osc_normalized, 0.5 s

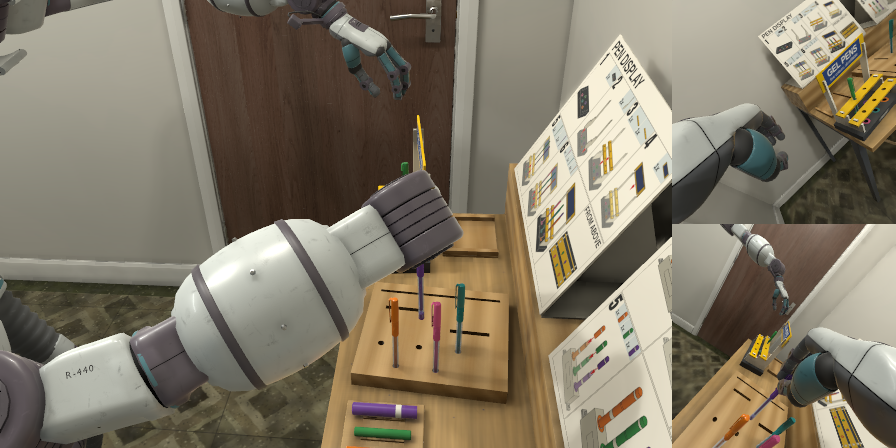R 791 -183 213, 13 32 -94, 12 94 33, 0, tips 23 58 150, 29 76 156, 6 76 155. L 750 439 195, 12 -4 -99, -92 36 -12, 32, tips 23 -65 146, 30 -117 155, 6 -118 155. Base. Camera 724 -938 769, -5 83 -56, 100 2 -6

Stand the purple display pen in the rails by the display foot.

[0.006, 0.556, 0.453, -0.002, 0.000, 0.115, 1.00, 0.000, 0.000, 0.000, 0.000, 0.000, 0.000, 0.000, 0.000, 0.000, 0.000, 0.000, 0.000, 0.000, 0.000, 0.000, 0.46, 0.000, 0.000, 0.000, 0.000, 0.000, 0.000, 0.000, 0.000, 0.000, 0.000, 0.000, 0.000]
